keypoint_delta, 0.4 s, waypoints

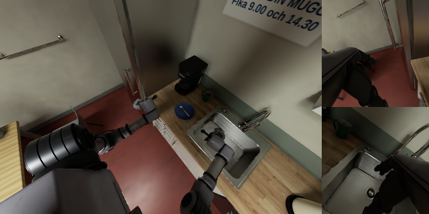R 379 796 221, 2 99 10, 81 -7 58, 96, tips 15 -12 123, 26 105 124, 5 106 125, -16 106 122, -40 102 103. L -136 720 422, 10 98 15, 85 0 -53, 96, tips 15 12 123, 26 -105 124, 5 -106 125, -16 -106 122, -40 -102 103. Base. Camera 1869, 0 86 50, 100 0 0

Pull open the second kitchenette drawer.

R499501499499500501499500501 L499500499499501501499501501 B447540428
